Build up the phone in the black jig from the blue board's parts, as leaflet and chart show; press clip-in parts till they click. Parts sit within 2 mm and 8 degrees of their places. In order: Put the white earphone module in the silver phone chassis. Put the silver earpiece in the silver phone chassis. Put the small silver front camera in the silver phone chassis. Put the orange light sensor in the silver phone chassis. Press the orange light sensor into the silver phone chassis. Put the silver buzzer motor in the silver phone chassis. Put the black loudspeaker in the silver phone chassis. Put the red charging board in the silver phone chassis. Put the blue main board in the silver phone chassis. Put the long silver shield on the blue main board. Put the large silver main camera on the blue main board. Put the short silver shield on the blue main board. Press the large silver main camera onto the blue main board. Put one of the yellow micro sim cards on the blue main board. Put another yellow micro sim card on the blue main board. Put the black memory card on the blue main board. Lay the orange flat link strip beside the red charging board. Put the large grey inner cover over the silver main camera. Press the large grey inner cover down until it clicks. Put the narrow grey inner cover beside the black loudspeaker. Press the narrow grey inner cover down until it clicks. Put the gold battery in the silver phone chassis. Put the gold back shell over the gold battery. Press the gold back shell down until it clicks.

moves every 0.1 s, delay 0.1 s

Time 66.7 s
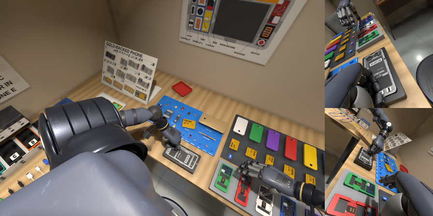C551 R591656282481597518430474566096t515488623i521606624m504606625r487607622l472604602e589617188 L512674324496599488409502542000t517464606i519446608m507457569r490459561l479460556e422608314 E551551

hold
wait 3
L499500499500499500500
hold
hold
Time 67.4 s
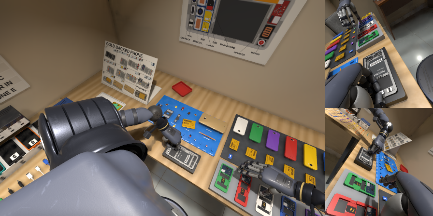C551 R591656282481597518430474566096t515488623i521606624m504606625r487607622l472604602e589617188 L512674324496599488409502542000t517464606i519446608m507457569r490459561l479460556e422608314 E551551

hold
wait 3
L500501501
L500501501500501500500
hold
